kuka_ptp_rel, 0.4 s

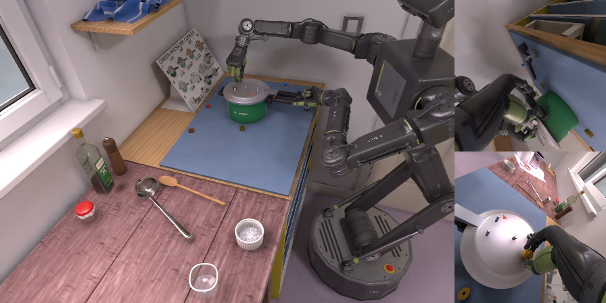R joints 88 52 -76 53 113 -78 -59, 591 -375 177, 2 1 -100, 51 86 2, 18, tips 14 29 124, 24 61 125, 7 63 126, -10 43 55, -22 42 51. L joints 58 -1 -91 113 5 -63 -31, 355 -235 115, 90 -32 -30, 40 88 27, 24, tips 15 -27 124, 24 -65 125, 6 -67 125, -10 -43 56, -22 -42 51. Torso joints 452. Base. Camera 649 896 877, 2 -74 -67, -100 4 -7

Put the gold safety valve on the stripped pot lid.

R: PTP_REL {A1 0.77, A2 5.87, A3 -4.44, A4 12.39, A5 -5.77, A6 12.07, A7 20.74}
R: GRIP(3.1)
L: PTP_REL {A1 -0.06, A2 0.02, A3 -0.05, A4 -0.08, A5 -0.07, A6 0.10, A7 0.02}
L: GRIP(8.8)
L: SET_thumb({thumb_x -1.2, thumb_y -0.1, thumb_z -0.4})
